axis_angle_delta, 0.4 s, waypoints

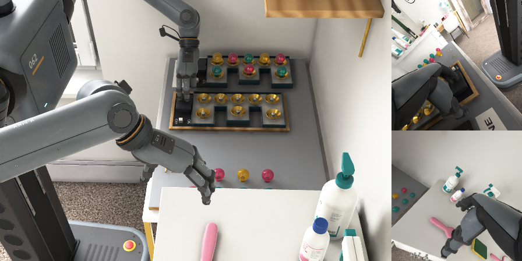R 449 -241 1162, -1 -1 -100, 100 1 -1, 96, tips 17 -13 122, 29 106 123, 6 107 125, -18 107 121. L 340 386 835, 1 -2 -100, -11 99 -2, 71, tips 17 -4 123, 28 -90 125, 6 -91 125, -13 -40 66. Camera 586 -765 1850, -13 68 -72, 99 15 -3

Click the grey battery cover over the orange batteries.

right position: 0.1 0.1 0.0; rotation: -0.36 0.43 0.83 0.1; thumb: 0.0 0.0 0.0; index: 0.0 0.0 0.0; middle: 0.0 0.0 0.0; ring: 0.0 0.0 0.0
left position: 0.1 -0.6 1.9; rotation: 0.55 0.17 0.82 2.0; gripper: 5.1; thumb: 0.0 -0.9 0.0; index: -0.1 1.0 0.0; middle: 0.0 0.9 0.0; ring: 0.0 0.0 0.0
